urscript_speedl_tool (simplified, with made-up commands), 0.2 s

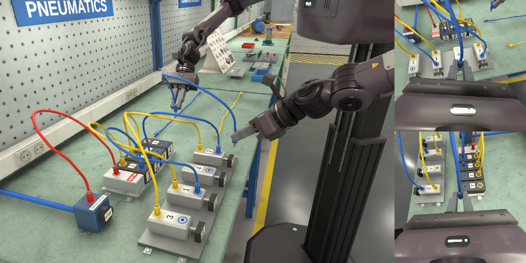R -74 345 924, -21 69 -69, -95 1 30, 12. L 104 329 655, -69 61 38, 54 9 84, 12. Base. Camera 510, 0 43 90, 100 0 0

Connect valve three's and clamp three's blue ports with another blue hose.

right: speedl(in_tool([0.032, -0.005, 0.087, -0.41, 0.06, 0.36]), a=5)
right: rq_move(254)
left: speedl(in_tool([-0.076, -0.279, -0.018, 0.52, 0.22, -0.54]), a=5)
left: rq_move(255)
set_base([0.000, 0.000, 0.00])
